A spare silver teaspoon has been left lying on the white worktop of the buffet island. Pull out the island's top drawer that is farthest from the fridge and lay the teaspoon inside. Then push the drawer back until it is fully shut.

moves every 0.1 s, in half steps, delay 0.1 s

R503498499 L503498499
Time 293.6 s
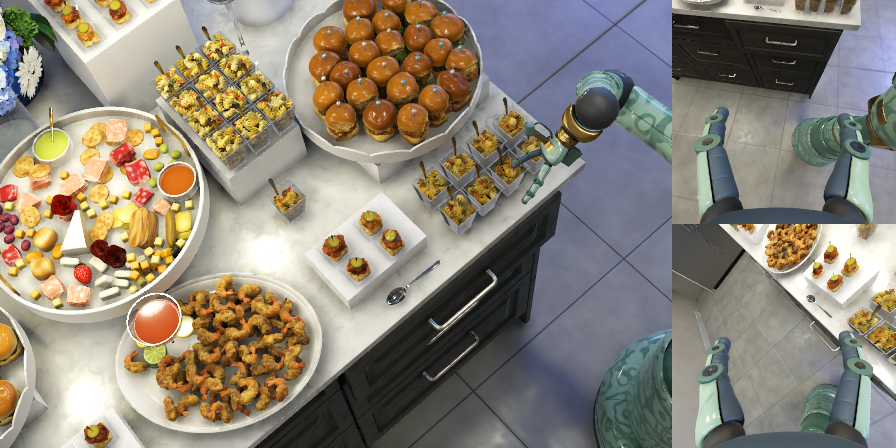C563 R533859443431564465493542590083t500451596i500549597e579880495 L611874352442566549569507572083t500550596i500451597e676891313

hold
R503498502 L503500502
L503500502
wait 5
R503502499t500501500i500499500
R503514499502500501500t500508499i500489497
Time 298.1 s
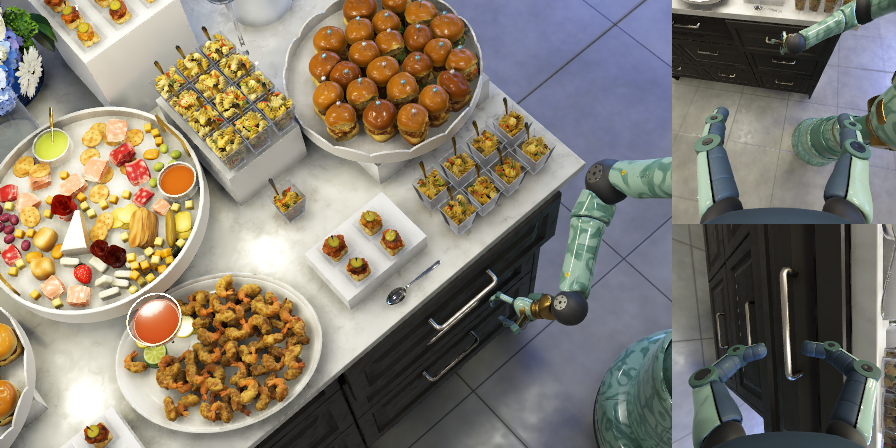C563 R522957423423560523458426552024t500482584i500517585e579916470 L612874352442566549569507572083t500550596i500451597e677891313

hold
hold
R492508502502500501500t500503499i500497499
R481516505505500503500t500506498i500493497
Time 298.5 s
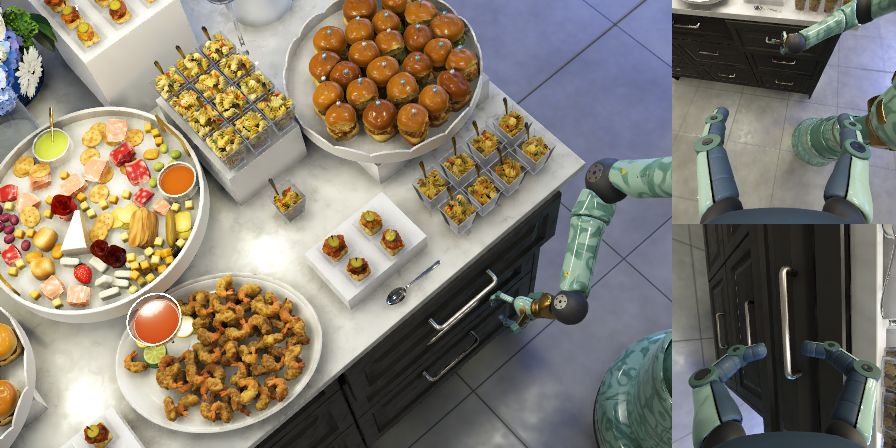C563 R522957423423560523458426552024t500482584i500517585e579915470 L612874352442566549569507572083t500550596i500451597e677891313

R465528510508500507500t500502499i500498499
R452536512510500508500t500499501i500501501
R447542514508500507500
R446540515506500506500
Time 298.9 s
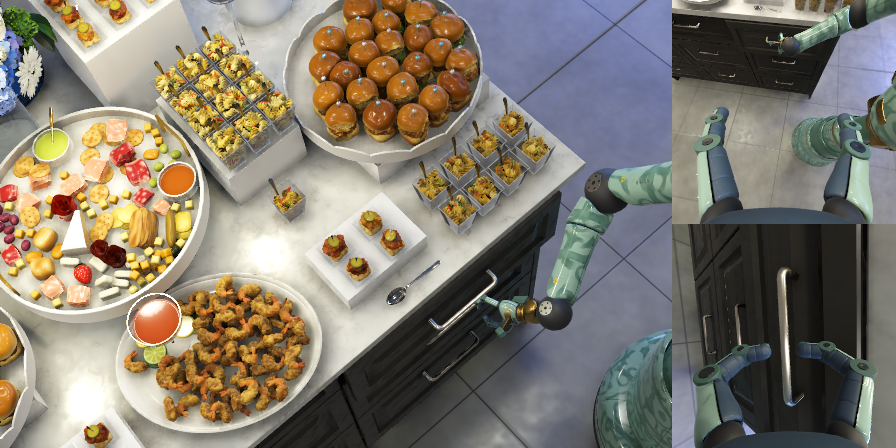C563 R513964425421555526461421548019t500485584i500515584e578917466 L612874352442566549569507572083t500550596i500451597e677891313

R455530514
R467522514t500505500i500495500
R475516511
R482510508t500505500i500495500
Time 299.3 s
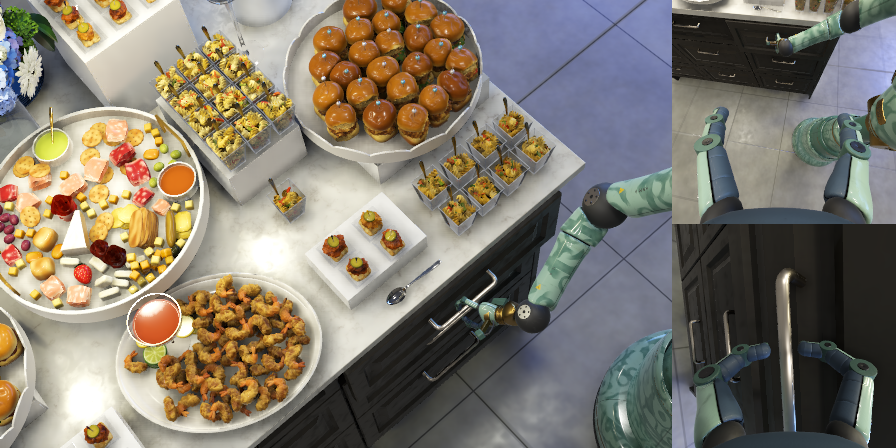C563 R504970428420553528463419546017t500486584i500514585e577919459 L612874352442566549569507572083t500550596i500451597e677891313

R491506504t500503500i500495500
Rt500502500i500495500
Rt500502500i500495500
R502498501502500501500t500503500i500499500
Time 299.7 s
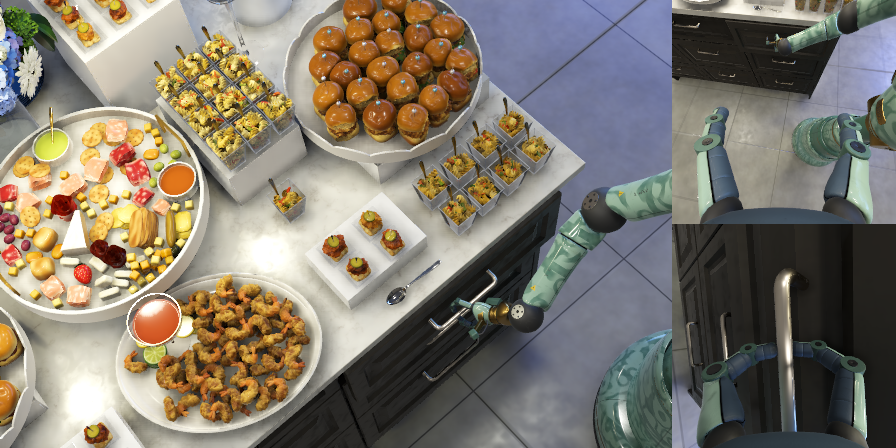C563 R502972429420553527463419546008t500490584i500509585e576919457 L612874352442566549569507572083t500550596i500451597e677891313

R506498497t500504500
R509498491t500504500
R510498490t500504500i500500499
R513498484t500504500e498498495
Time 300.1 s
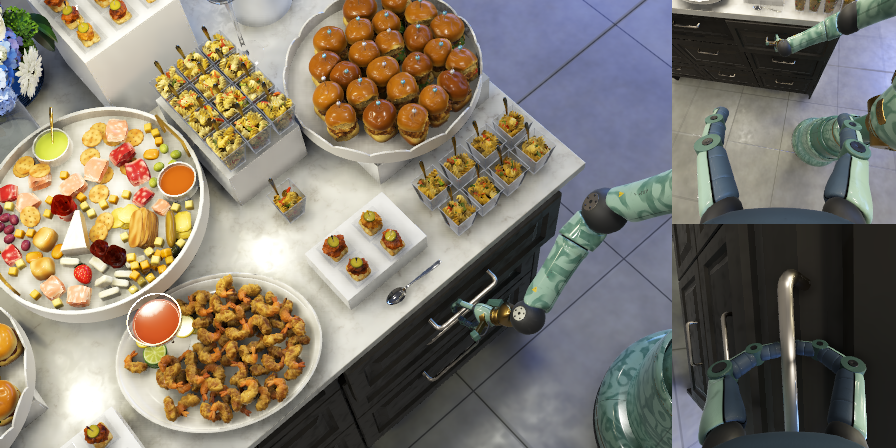C563 R503972428420552528463419545006t500494585i500511587e576919456 L612874352442566549569507572083t500550596i500451597e677891313

R523498476498500499500t500501498i500492495
R531496465497500498500t500504495i500484490
R542496450497500498500t500508491i500479483
R551496437497502496500i500480483
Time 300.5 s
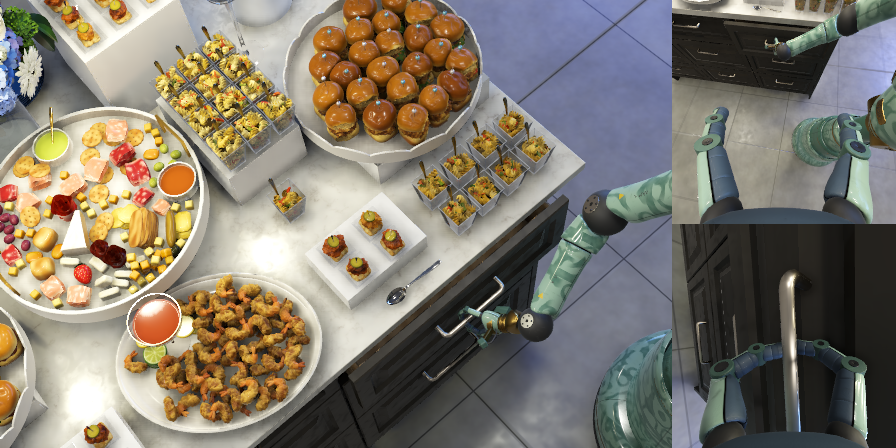C563 R507972423420554527462420547003t500496584i500510587e577920456 L611874352442566549569507572083t500550596i500451597e677891313

R560496430497502496500t500509493i500481484
R561494427497502496500i500484487
R562494425497502496500e514514458
R561492427496502495500t500509493i500486488e513512457
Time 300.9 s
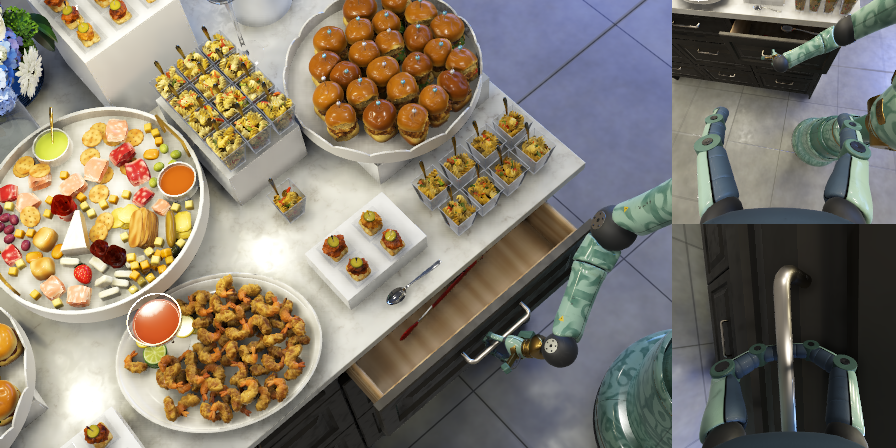C563 R518972409422557528460422549000t500497583i500504584e580924449 L611874352442566549569507572083t500550596i500451597e677891313

R554494436e513512459
R546494446497500498500t500510493e514510462
R534492459t500509494i500487490
R525492472498500499500t500507495i500490492
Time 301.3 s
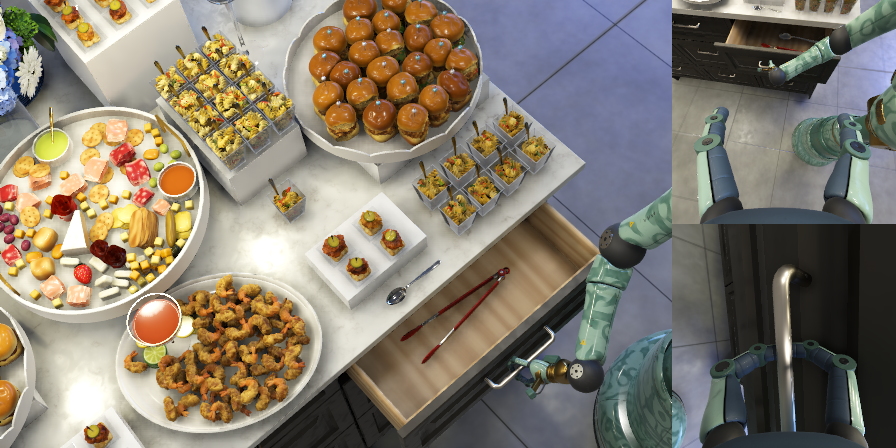C563 R529972396424559527459424550000t500497583i500504584e583926441 L612874352442566549569507572083t500550596i500451597e677891313

R514494487t500503497i500495495
Rt500495499i500504498
Rt500489501i500511500
Rt500489501i500512500
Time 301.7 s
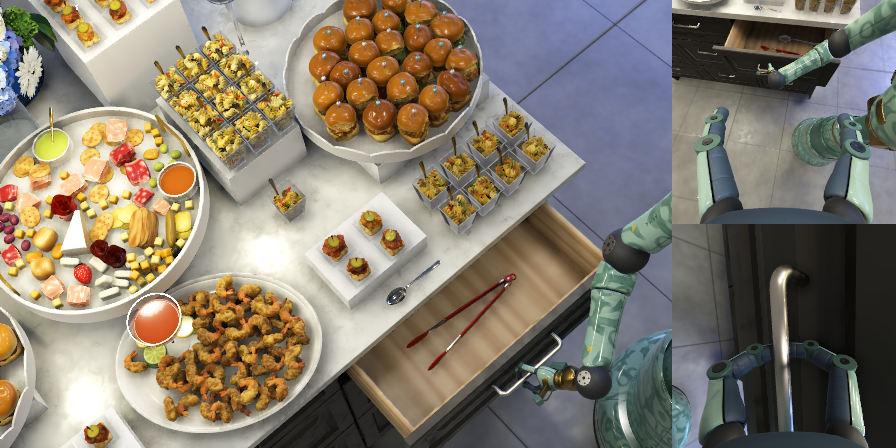C563 R531972394424559527459424551001t500493584i500505584e584927439 L612874352442566549569507572083t500550596i500451597e677891313

Rt500491501i500510501
Rt500497500i500504501
Rt500500499
hold
Rt500501500
hold
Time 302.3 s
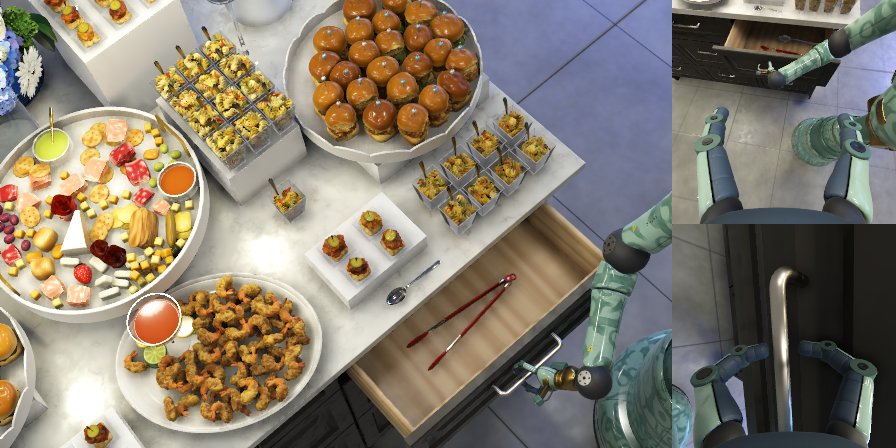C563 R531971393424559526459424551020t500484584i500515585e584927439 L612874351442566549569507572083t500550596i500451597e677891313

hold
R510490499
R522480494
R531468490
R533456491497500498500
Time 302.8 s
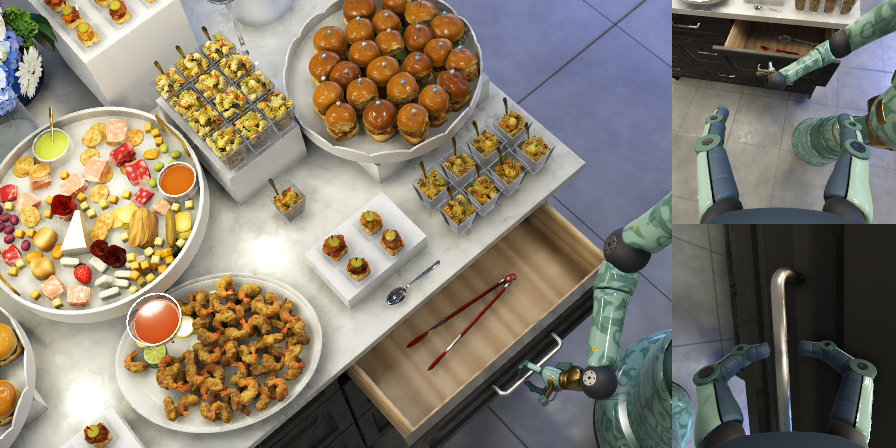C563 R534969392424559527459424551020t500485585i500515585e585927439 L612874351442566549569507572083t500550596i500451597e677891313

R516438495490500494500
R499422502484498489500
R483410509478498486500e469480526
R473404515475498484500e464474528
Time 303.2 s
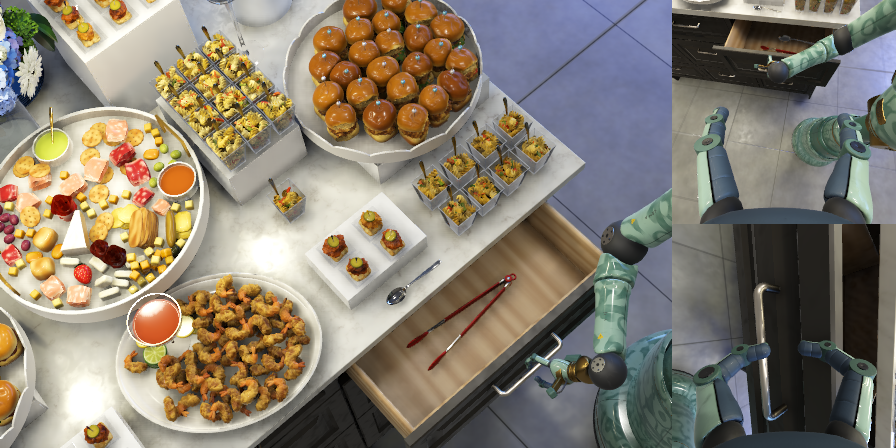C563 R536955391428566520454432557020t500485585i500515585e584927443 L612874351442566549569507572083t500550596i500451597e677891313

R461410529475498484500e465472533
R450424545477498485500i500499499e469470542
R439440560478498486500t500503498i500494497
R437454568481500485500t500501500i500499500
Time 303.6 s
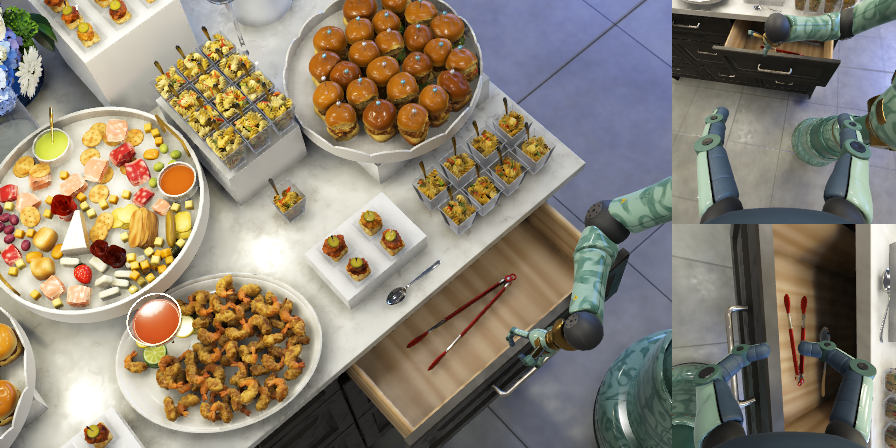C563 R527938398436576507446449567019t500485585i500515585e577921451 L612874351442566549569507572083t500550596i500451597e677891313

R434464573483500486500t500504498i500493497
R433472575484500489500t500499501i500501501
R432474577484500489500t500500501
R434474578484500489500t500499501
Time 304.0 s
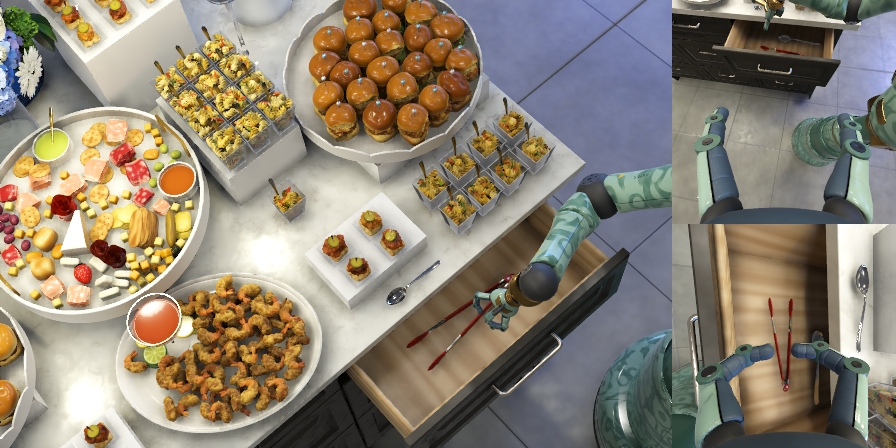C563 R512931413444583496442464573013t500487584i500511583e573915462 L612874352442566549569507572083t500550596i500451597e677891313

R435474576484500489500
R436474574484500489500e479462521
R441476568485500489500
R449480559487500490500
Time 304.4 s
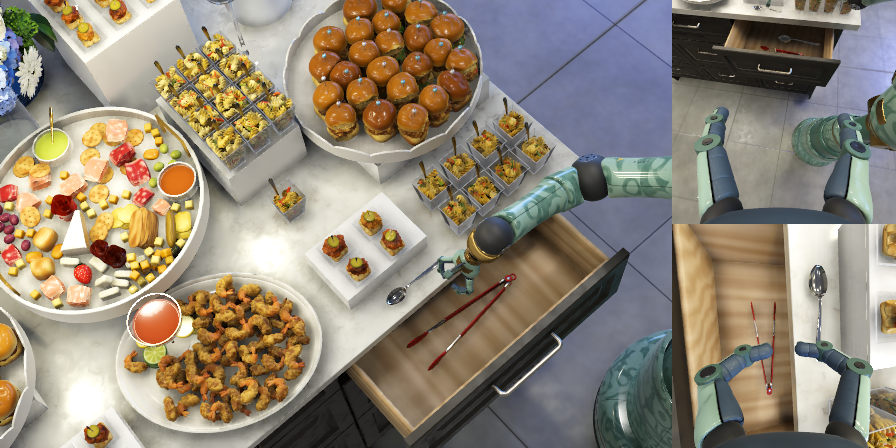C563 R498925429451586486439478576015t500487584i500513584e570907468 L612874352442566549569507572083t500550596i500451597e677891313

R464484544490500492500
R477488529
R489494515498500499500
hold
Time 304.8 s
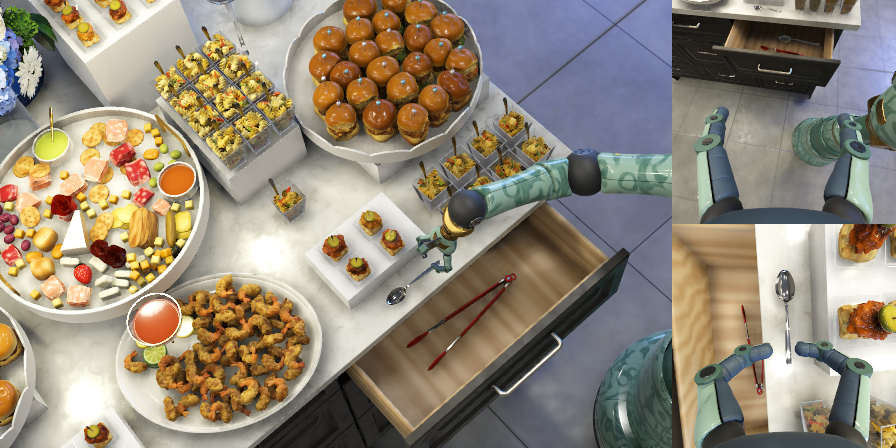C563 R491923437455587480438486577015t500487584i500513585e567902468 L611874352442566549569507572083t500550596i500451597e677891313

hold
hold
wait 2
R505496498
hold
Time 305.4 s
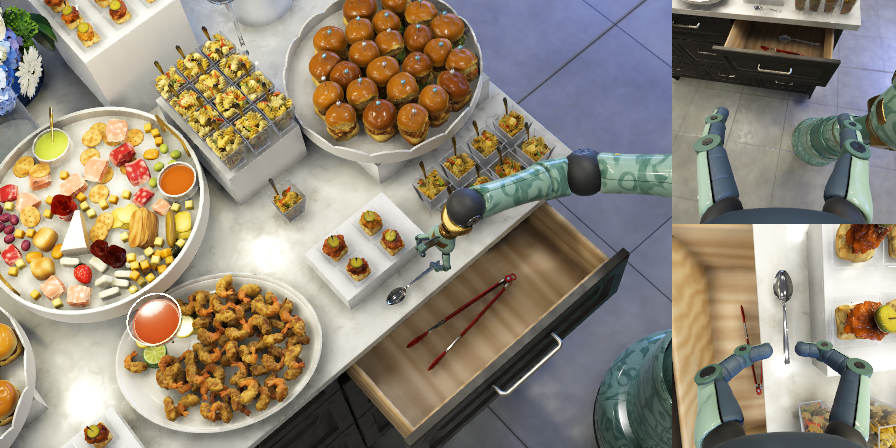C563 R490923437456587480438486577015t500487584i500513585e566902468 L612874352442566549569507572083t500550596i500451597e677891313

hold
hold
R497512498502500497500
R489528496505500491500
R482544492508502486500
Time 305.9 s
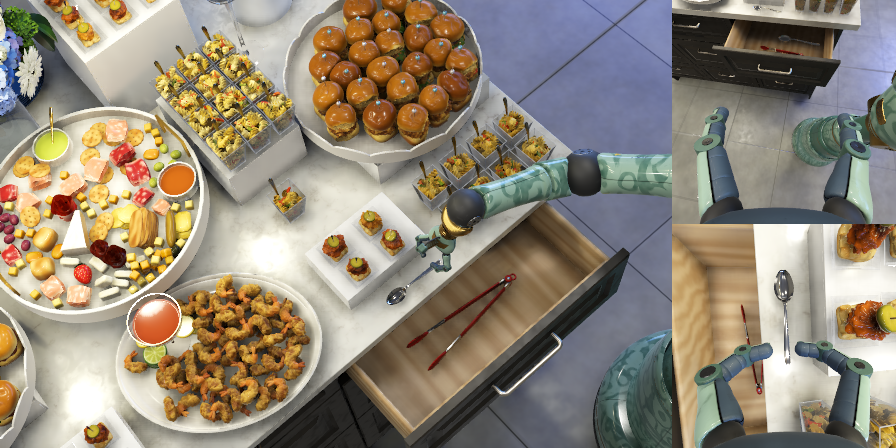C563 R490924437456588481438486577015t500487584i500513585e566902468 L612874352442566549569507572083t500550596i500451597e677891313

R478556490510502483500
R477560492512502482500
R477556492511502484500
R483546493508502490500
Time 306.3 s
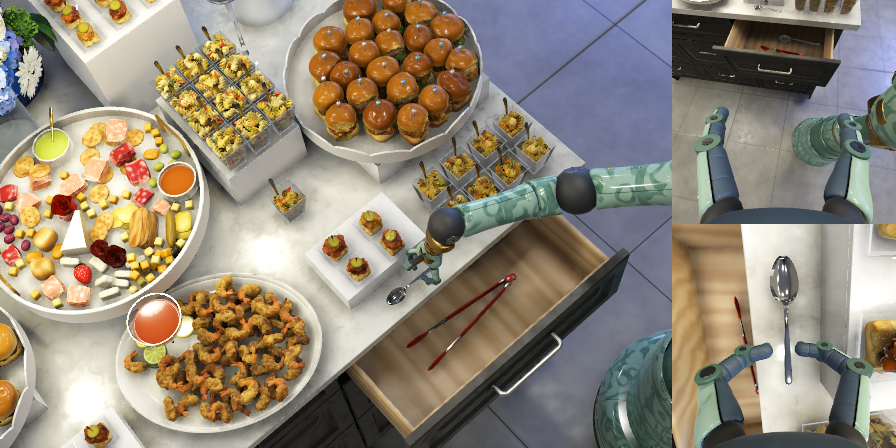C563 R485935435467594488437488577015t500487584i500513585e561900456 L611874352442566549569507572083t500550596i500451597e677891313

R489536496
R497526498
R502516501
R503508502
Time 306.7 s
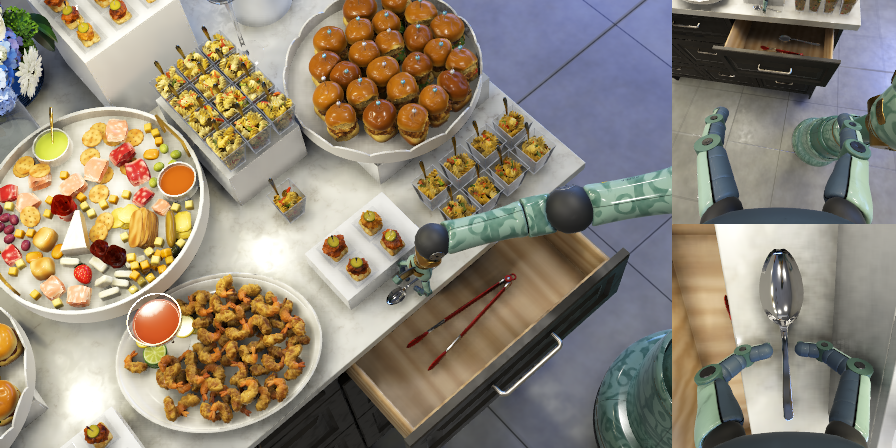C563 R482944434471595491437488577015t500487584i500513585e557895446 L612874352442566549569507572083t500550596i500451597e677891313

hold
hold
hold
R503494502t500499502
R503486502498500499500t500505502i500495500
